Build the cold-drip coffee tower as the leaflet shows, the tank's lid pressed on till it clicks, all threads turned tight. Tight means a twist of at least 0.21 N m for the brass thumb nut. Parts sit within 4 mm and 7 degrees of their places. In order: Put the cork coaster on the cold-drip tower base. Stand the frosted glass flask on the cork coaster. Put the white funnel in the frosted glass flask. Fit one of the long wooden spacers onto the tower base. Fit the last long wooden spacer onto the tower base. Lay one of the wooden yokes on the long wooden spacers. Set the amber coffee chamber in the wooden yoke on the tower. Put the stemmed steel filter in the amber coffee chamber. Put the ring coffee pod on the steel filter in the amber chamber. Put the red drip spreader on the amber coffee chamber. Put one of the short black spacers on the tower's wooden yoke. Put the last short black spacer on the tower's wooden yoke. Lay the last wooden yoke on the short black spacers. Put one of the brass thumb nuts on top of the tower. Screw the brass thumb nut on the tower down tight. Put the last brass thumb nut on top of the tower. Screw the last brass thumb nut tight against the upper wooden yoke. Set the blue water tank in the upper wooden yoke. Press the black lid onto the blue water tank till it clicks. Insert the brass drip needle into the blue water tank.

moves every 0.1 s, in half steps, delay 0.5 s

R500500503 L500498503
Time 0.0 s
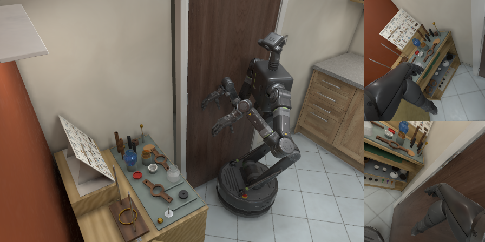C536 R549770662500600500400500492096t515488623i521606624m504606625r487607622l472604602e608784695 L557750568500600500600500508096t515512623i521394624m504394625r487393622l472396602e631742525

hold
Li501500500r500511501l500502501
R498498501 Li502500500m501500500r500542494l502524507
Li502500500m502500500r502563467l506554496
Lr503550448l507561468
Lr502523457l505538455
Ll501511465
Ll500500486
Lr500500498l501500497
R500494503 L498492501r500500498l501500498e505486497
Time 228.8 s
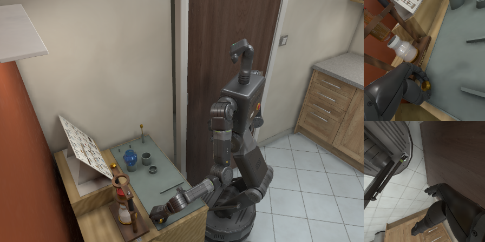C536 R585831641591542492467580550096t515488623i521606624m504606625r487607622l472604602e624774635 L468809457500600500597500478024t515473624i524435625m506435625r490460563l479461557e549765499

L490444500500464500500t501483495i499509497m500508497r500499498l500499498
L486438498498458501500t501481495i499510497m500509497
L486436498500456500500t502480494r499499499
L486436498500456500500i498510497r499499499l500499499
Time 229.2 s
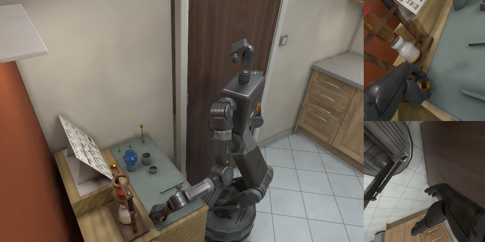C536 R585831641591542492467580550096t515488623i521606624m504606625r487607622l472604602e624774635 L468806457500600500598500483023t515473624i524436625m506435625r491460560l479460554e549765499

L488436497500458500500t502481494
L488436497500458500500
L486434498500456500500r500499499e461502508
L486434498499456498500
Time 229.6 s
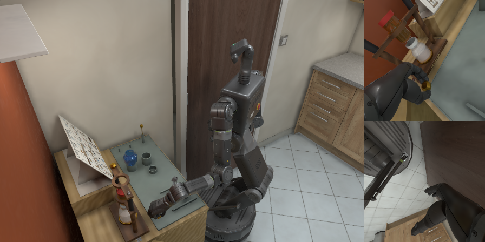C536 R585831641591542492467580550096t515488623i521606624m504606625r487607622l472604602e624774635 L466796456500600500600500507022t515473624i524437625m506436625r491459558l479459552e549766501

L486436498499458498500
L486436498499458498500
L486434498500456500500
L486434498500456500500
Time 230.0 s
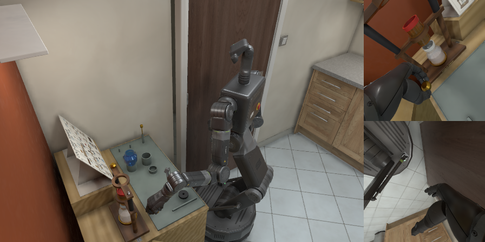C536 R585831641591542492467580550096t515488623i521606624m504606625r487607622l472604602e624774635 L464784455499600500593500536022t515473624i524436625m506436625r490459557l478458551e545767502

L486436498500458500500
L486436498500458500500
L486436498499458498500
L486436498499456498500
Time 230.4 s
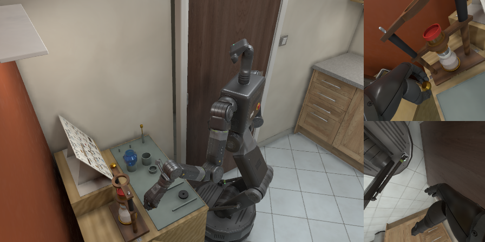C536 R585831641591542492467580550096t515488623i521606624m504606625r487607622l472604602e624774635 L461771454500600500579500561022t515473624i524436625m506436625r490458556l478458551e537766503

L486434498500456500500
L486434498500456500500
L486436498500458500500e426462503
L485438496499460498500e399466545
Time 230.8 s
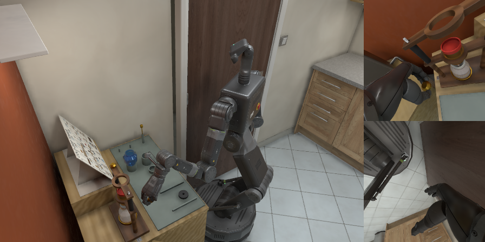C536 R585831641591542492467580550096t515488623i521606624m504606625r487607622l472604602e624774635 L459759453499600500558500582022t515473624i524436625m506436625r490458556l478458551e526763501

L484440499500460500500e387462566
L484438499499460498500e396450562
L483440497499460498500e413442543
L481438491499458498500e423434530
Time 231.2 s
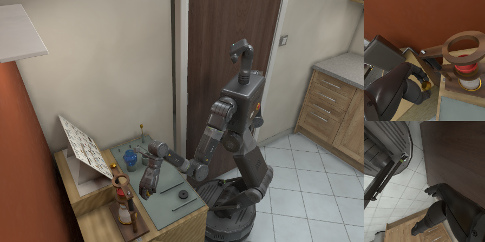C536 R585831641591542492467580550096t515488623i521606624m504606625r487607622l472604602e624774635 L456747452500600500531500595022t515473624i524436625m506436625r490458556l478458551e515756497

L479440491500456500500e433428520
L474440487500456500500e440420519
L467444484500458500500e444414518
L455464478497464500500e450416519
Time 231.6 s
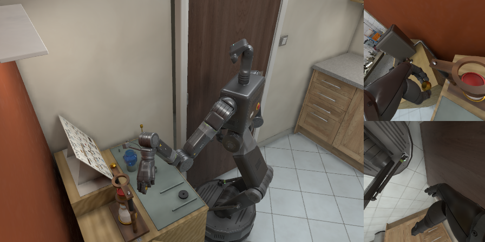C536 R585831641591542492467580550096t515488623i521606624m504606625r487607622l472604602e624774635 L453736451500600500505500600022t515473624i524436625m506436625r490458556l478458551e496748506

L449484473497474500500e458422517
L453506475498484501500e470440516
L464522481500490500500e483462514
L479524491e490482514
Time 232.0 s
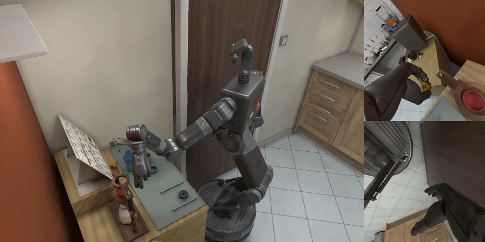C536 R585831641591542492467580550096t515488623i521606624m504606625r487607622l472604602e625774635 L449725448500600501475499597022t515473624i524436625m506436625r490458556l478458551e482734511

L492514499e494492512
L498504504498500501500
L501498504
hold
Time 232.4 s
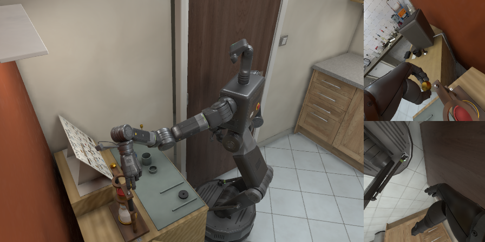C536 R585831641591542492467580550096t515488623i521606624m504606625r487607622l472604602e625774635 L440723443500600500460500591022t515473624i524436625m506436625r490458556l478458551e473719515

hold
hold
Le508508480
Le516516467
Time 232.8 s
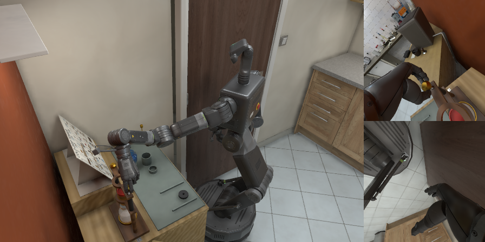C536 R585831641591542492467580550096t515488623i521606624m504606625r487607622l472604602e625774635 L438726442500600500458500591022t515473624i524436625m506436625r490458556l478458551e472717517

Le519518462
hold
hold
hold
L500504503
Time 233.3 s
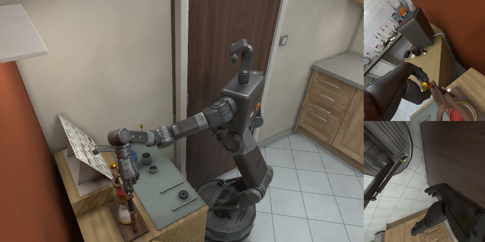C536 R585832641591542492467580550096t515488623i521606624m504606625r487607622l472604602e625774635 L438726442500600500458500591022t515473624i524436625m506436625r490458556l478458551e472718516

L500512500
L500520500e500508510
L500520500e499508516
L500520503e496506518
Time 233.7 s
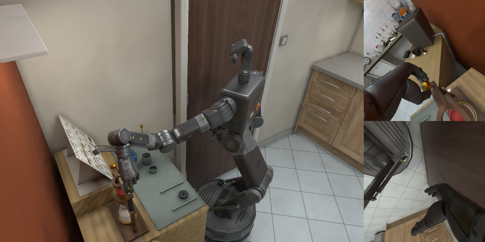C536 R585831641591542492467580550096t515488623i521606624m504606625r487607622l472604602e625774635 L438726442500600500458500591022t515473624i524436625m506436625r490458556l478458551e475720512

L500516503e498504514
hold
hold
hold
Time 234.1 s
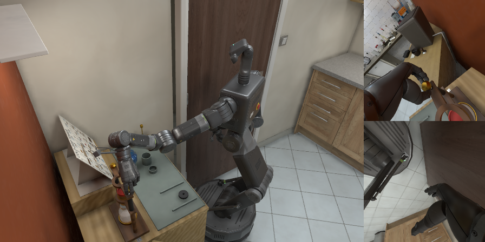C536 R585831641591542492467580550096t515488623i521606624m504606625r487607622l472604602e625774635 L438729441500600500458500591022t515473624i524436625m506436625r490458556l478458551e475721512

hold
L500500503500546500500t502484496i498508497m500507497r500499500
L500500503500592500500t502487497i499507498m500506498
L500500503498620501500t501488497m500505498
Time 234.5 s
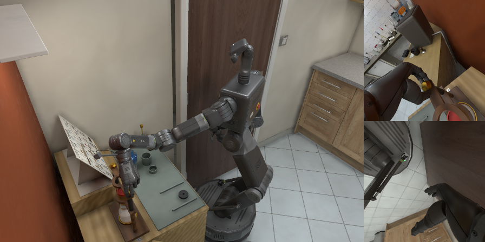C536 R585831641591542492467580550096t515488623i521606624m504606625r487607622l472604602e625774635 L438732441500600500458500591022t515473624i524436625m506436625r490458556l478458551e474722515

L500500503498624501500t500489497i499507498
L500500503498626501500
L500500503499624498500t499490497i499506498
L500498503499626498500t499489497i499507498
L500498503500626500500t500487497m500506498
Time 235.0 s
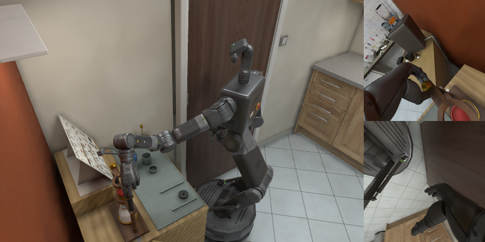C536 R585831641591542492467580550096t515488623i521606624m504606625r487607622l472604602e625774635 L438732441500600500484500599022t516473624i524436625m506436625r490457556l478458551e476727517

L500498503500626503500t500484496i499508498m500507498
L500498503500620503500
L501498504500596500500
L501498504500568500500t499485496i498508498
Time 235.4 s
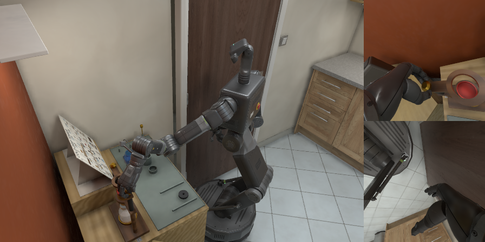C536 R585831641591542492467580550096t515488623i521606624m504606625r487607622l472604602e624774635 L438732441500600500562500578023t516473624i524436625m506436625r490457556l478458551e479731514

L500498503500552500500
L500498503500546500500t498487497i498508498m499506498
L501500502500544500500t498488497i499507498m499505498e536484447
L501500502500506500500t499494499i500503499m500502499e534516466
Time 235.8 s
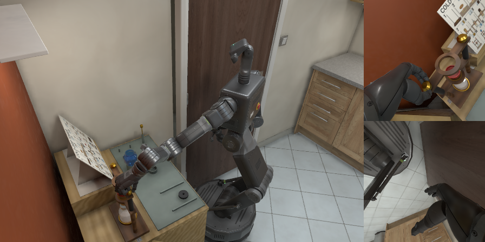C536 R585831641590542492467580550096t515488623i521606624m504606625r487607622l472604602e624774635 L438732441500600499600500507022t517473624i524436625m507436625r490457556l478458551e482725501

L501500502502446499500t501500500i500499500m501500500
L500500503500396500500t500501500m501500500
L498500504500376500500t500502500i499499500m500499500
L498500504500374500500t500502500i500499500m500498500
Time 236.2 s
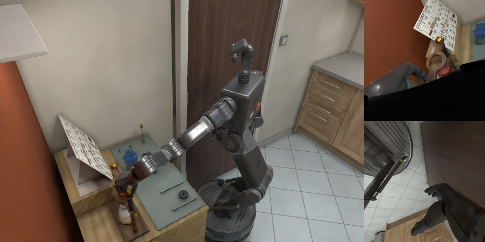C536 R585831641591542492467580550096t515488623i521606624m504606625r487607622l472604602e624774635 L438732441500600499594500467022t517473624i524436625m506436625r490457556l478458551e485718493

L500498503501374502500t500502500i500498500m500498500
L501496504500374500500
L501496504500374500500
L498496504499376498500t500499500i500498500m500498500r500502504l500501501
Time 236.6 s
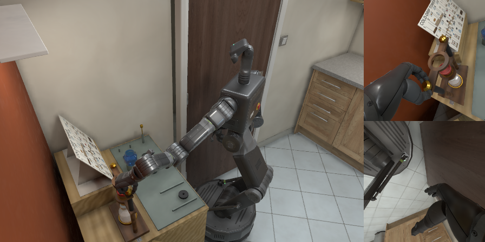C536 R585831641591542492467580550096t515488623i521606624m504606625r487607622l472604602e625774635 L438732441500600500599500490025t517474624i524434626m507435625r490457556l478458551e488726493

L498496504499376498500t499499500i500501500m500501500r500503509l500502505
L500498503499374498500t499494500i500504500m500504500r500502509l501502509e465456523
L500498503497374500500i500505500e447426533
L500496503497432500500e452438546
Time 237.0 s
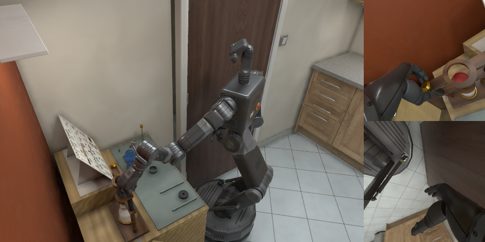C536 R585831641591542492467580550096t515488623i521606624m504606625r487607622l472604602e624774635 L438732441500600501574500567030t516477624i524432626m507432626r490457556l478458551e485735506

L496494505499524498500t501492498i499503499m499504498l500501500
L500496503500594500500t502487496i499506497m499507496r500500497l500500497
L501498502498622501500t502487496m499508496
L501496502498626501500t501489497i499506498m500507497r500500497l501499497
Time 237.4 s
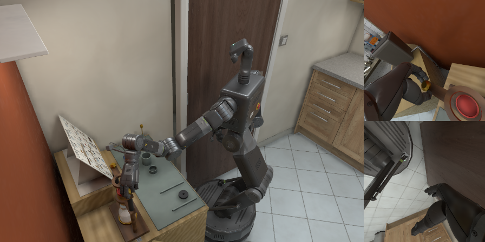C536 R585831641591542492467580550096t515488623i521606624m504606625r487607622l472604602e625774635 L438732441500600501500499600027t516475624i524433626m507433626r490460564l478461556e480732512

L500494503498626501500t501485496i499507499m500508498r500500497l501499498
L500494503498626501500t501483495i499508498m500509497l501499498
L500496503498626501500t501482495r500500497l500500498
L500496503498624501500t500482495i498509498r500500497l500500498
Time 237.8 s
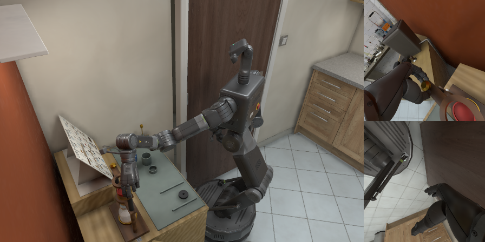C536 R584831641591542492467580550096t515488623i521606624m504606625r487607622l472604602e625774635 L438732442500600501496499600023t515473624i524435625m506434625r490460565l479461559e475727519

L500494503500624500500t500483495i498507498l500500498
L500494503500612500500t500485496i499507498m500507497r500499497l500499498
L500496503501588502500t499486496i499506498l500499498
L500496503500568503500t499487497m500506498e527468441
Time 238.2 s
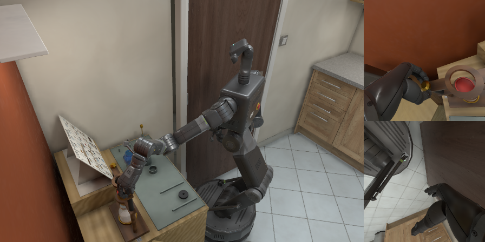C536 R585831641591542492467580550096t515488623i521606624m504606625r487607622l472604602e625774635 L438732442500600501572499570022t516473624i524436625m506435625r490460561l479460555e478729515

L500496503498562501500t498488497i499505499m500505498e547480427
L500496503500518500500t499494499i500503499m500502499e544512451
L500496503502452499500t500499500i501500500m500499500l500500501
L500496503502398499500t500501500i500499500
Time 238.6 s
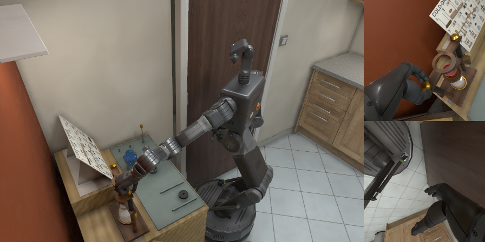C536 R585831641591542492467580550096t515488623i521606624m504606625r487607622l472604602e625774635 L438732441501600500600499496022t516473624i524436625m506436625r490460558l479460553e482722500

L499498506502376499500t500502500i499499500m500498500
L499498506500374500500t501502500i499498500m500498500
L498500504499374498500t501502500i500498500m500497500
L500500503499376498500i500497500m500497500r500500502l500501501
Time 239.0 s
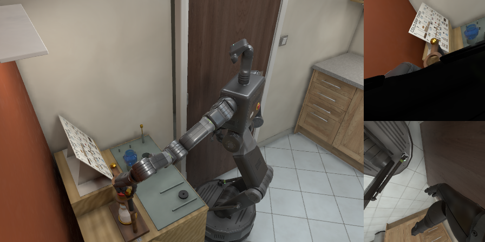C536 R585831641591542492467580550096t515488623i521606624m504606625r487607622l472604602e625774635 L438732441500600499592500460023t516473624i524435626m506435625r490459557l479459551e489719489

L500500503499374498500t499500500r500501504l501502503
L500498503499376498500l500501502
L498498504499376498500t499498500i500501500m501501500r500500506l501501506
L498498504499374498500t499494500i500505500m501505500r499500506e463454521
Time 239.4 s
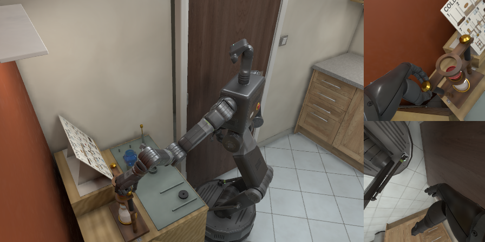C536 R585831641591542492467580550096t515488623i521606624m504606625r487607622l472604602e624774635 L438732442500600501595500532027t516476625i524434626m506433625r490459557l478459552e486732500

L500500503499376498500i500505500e447424533
L500496503499434498500t500497499i500502499m500501499r500500502l500500501e454436545
L498496504499526498500t502489497i499503499m499503498r500500499l500500499
L500498503500594500500t503483495i499506498m499506497r500500497l500500497
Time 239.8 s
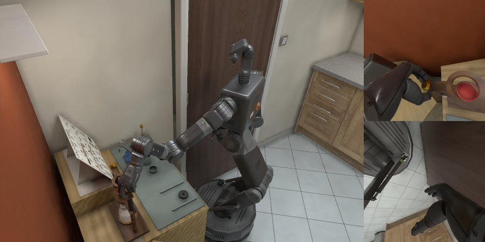C536 R585831641591542492467580550096t515488623i521606624m504606625r487607622l472604602e625774635 L438732441499600501540500591031t516477625i524431626m506430625r491460560l479460555e483735510

L501498502498620501500t501489497i499505499m500506498l501500497
L501496502498624501500t501487496i499507498m500507497r500500497
L501496502497626500500t500484496m500507498r500500497l501499497
L500496500497626500500t500482495i499508498m500508497
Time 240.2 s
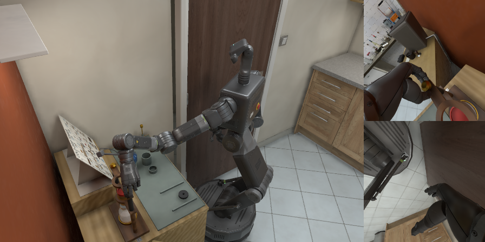C536 R585831641591542492467580550096t515488623i521606624m504606625r487607622l472604602e625774635 L438732441499600500469499595025t514474625i524434626m507433626r490460566l479461559e475724516

L498496501498626501500r500500497l500500498
L498496501500624500500r500499497l500500498
L498496501500624500500t500483495i499506498m500506498l500500498
L498496501501612502500
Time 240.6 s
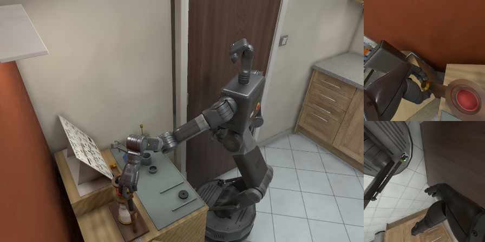C536 R585832641591542492467580550096t515488623i521606624m504606625r487607622l472604602e625774635 L438732442500600501537499593023t516472624i524435625m506433625r490460563l479461556e477730519

L500496503501590502500t499485495i499505498m500505498r500499498l500499499
L500496503501570502500t498485496l500499499
L498496501500564500500t498486496i499505499m500504499r500499499e550478425
L500496503500548500500t498485495m500505498r499499499l500499499e553490430
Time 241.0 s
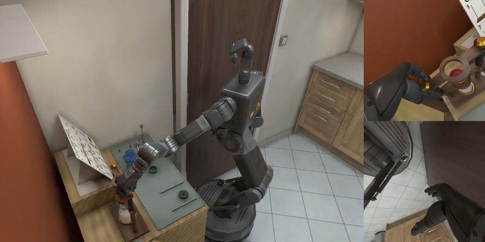C536 R585831641590542492467580550096t515488623i521606624m504606625r487607622l472604602e624774635 L438732442500600500594500535022t516472624i524436625m506435624r490460559l479460554e479726508

Lt498483495
Lt497483495i499508498m500507498r500499499
hold
hold
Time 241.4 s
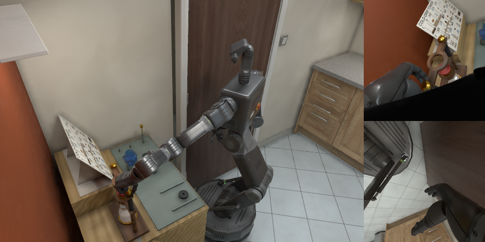C536 R585831641591542492467580550096t515488623i521606624m504606625r487607622l472604602e624774635 L438732441500600500596500472023t517472624i524435625m506435625r490459557l478459552e484719495

L497498502500454497500t498488497i499505499m500504498
L497498502500408497500t500496499i500501499m500501499
L498498504499378498500t501500500i500499500m500499500
L500498503500372500500t501501500i500498500m500498500
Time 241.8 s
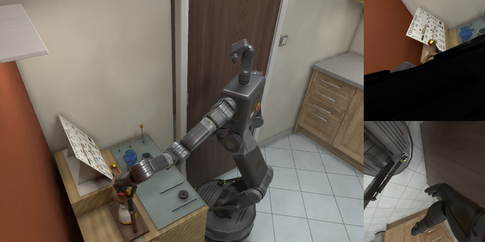C536 R585831641590542492467580550096t515488623i521606624m504606625r487607622l472604602e624774635 L438732441499600500588501452022t517472624i524435625m506434625r490458556l478458551e490718487

L500498503502372499500i500497500m500497500
L500498503502372499500t502501500i500497500m500497500
L499498506500372497500
L499500506499372498500t501501499
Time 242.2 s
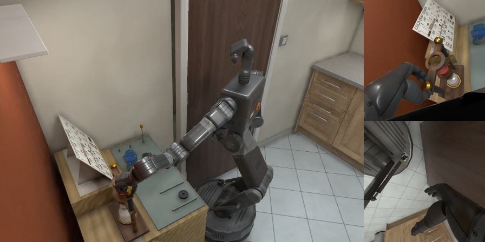C536 R585831641590542492467580550096t515488623i521606624m504606625r487607622l472604602e624774635 L438732441500600500597500477023t515473624i524435625m506435625r490457556l478458551e489723491

L498498504499372498500r500500501
L500498503499372498500t499496500i499502500m500502500r500502510l501503509
L501498502499372498500t499497500i499504500m500504500e463446517
L501498502499390498500t499497500i500504500e454430528
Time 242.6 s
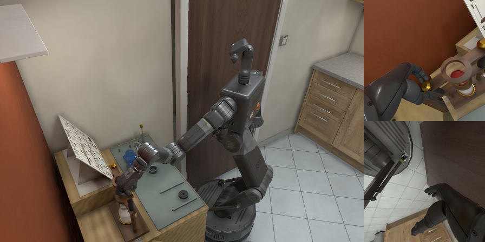C536 R585831641591542492467580550096t515488623i521606624m504606625r487607622l472604602e624774635 L438732441499600501583500556028t516475625i524432625m506432625r490457556l478458551e485734504

L500496503497468500500i500501500m501500500
L498496504499556498500t502489498i500502499m500502499r500500499l500499499
L500498503499610498500t502483495i499506498m500507497r500500497l501500497
L501496502500624500500t501482495i499508498m499509497l501500497
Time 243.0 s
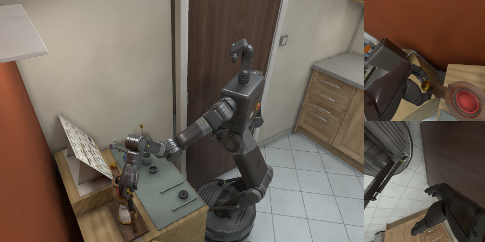C536 R585831641591542492467580550096t515488623i521606624m504606625r487607622l472604602e625774635 L438732442499600501513499599029t516475624i524431625m506431625r490458558l478460553e481733511

L501496502498624501500t500482495i499508498m499510497r500500497l501500497
L500496500498624501500r500500497
L500496500498626501500l500500498
L500496500500626503500m501508497r500500497l500500498
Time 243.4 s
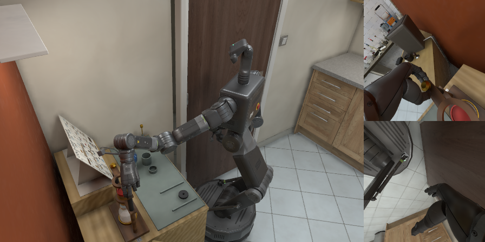C536 R584831641591542492467580550096t515488623i521606624m504606625r487607622l472604602e625775635 L438733442500600501485499599025t516473624i524434625m507433625r490459565l479461559e476728516

L500496500501626502500
L498496501501622502500t498483495i499506499m500506498r500499497l500499498
L500496503501604502500
L500496503501586502500t497484496i499505499m500505498l500499498
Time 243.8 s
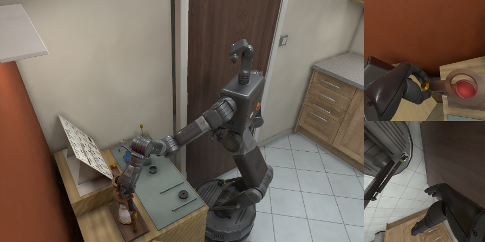C536 R585831641591542492467580550096t515488623i521606624m504606625r487607622l472604602e625775635 L438733442501600500562499578022t517472624i524436625m505435625r490460561l479461556e479732514

L498496501501574502500t497485496r499499498l500499499e535460438
L498496501501536502500t498492498i499503499m500503499r500499499e536488450
L498496501500468500500t500499500i500501500m499500500r500500501l500500501
L497496502500408500500t500501500i500499500m500499500
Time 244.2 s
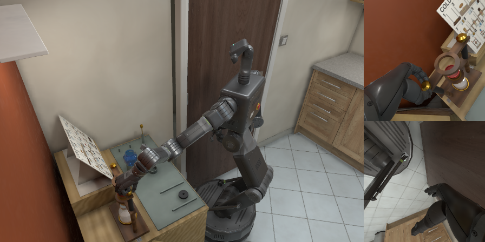C536 R585831641591542492467580550096t515488623i521606624m504606625r487607622l472604602e625775635 L438733442501600500600499507022t518472624i524436625m506435625r491459559l479461553e483725500

L498498504500380500500t500502500i500499500m500499500
L499498506500374500500i500498500m500498500
L501498504500374500500t500501500m500497500
L501498504500374500500i500498500
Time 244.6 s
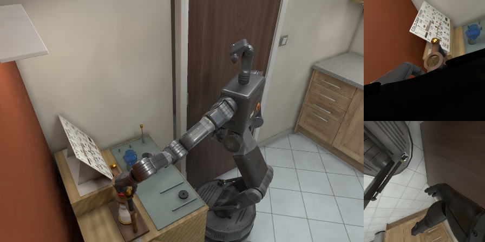C536 R585831641591542492467580550096t515488623i521606624m504606625r487607622l472604602e624774635 L438732441500600500592500460023t518472624i524435625m506435625r490458556l478459552e489719489

L500498503500372500500
L498498504500372500500t499500500i500499500r500500502l500500502
L498498504500374500500i500499500r500501504l500500503
L498498504500372500500t498494500i500505500m500504500r500501508l501501507
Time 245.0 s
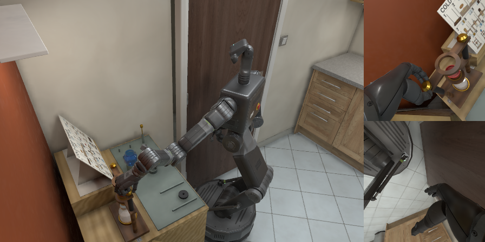C536 R585831641591542492467580550096t515488623i521606624m504606625r487607622l472604602e624775635 L438732441500600500596500527027t517475625i524433625m506433625r490459558l478460553e486731500

L500498503499372498500e456434521
L500494503499416498500t499498500i500502500m500502500e459438529
L498494504499506498500t501493498i499502499m500501499r499500500l500501500
L500496503500582500500t502486496i499505498m500505498r500500497l500500497
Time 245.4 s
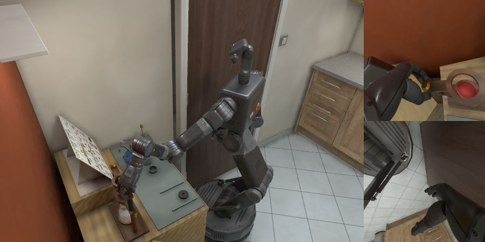C536 R585831641591542492467580550096t515488623i521606624m504606625r487607622l472604602e625775635 L438733441500600501545500589030t517476625i524431626m506431625r490459558l478460553e483735510

L502498503498618501500t502485496i499507498r500500497
L503496500498626501500t501486496m500507498r500500497
L500496500497626500500r500500497l501499497
L500496500498624501500
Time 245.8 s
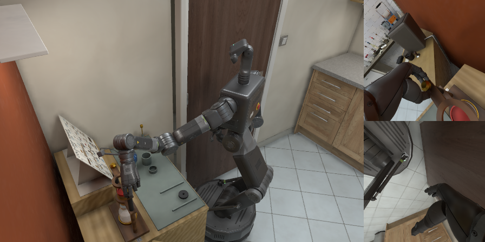C536 R585831641591542492467580550096t515488623i521606624m504606625r487607622l472604602e625775635 L438733442500600501470499595025t514474625i524434626m506433625r490460566l479461560e476726515

L498496501498624501500m500505498r500500497
L498496501500624500500i499505499r500500497l500500498
L498496501500626500500
L500496503501616502500t499486496m500503498r500499497l500500498
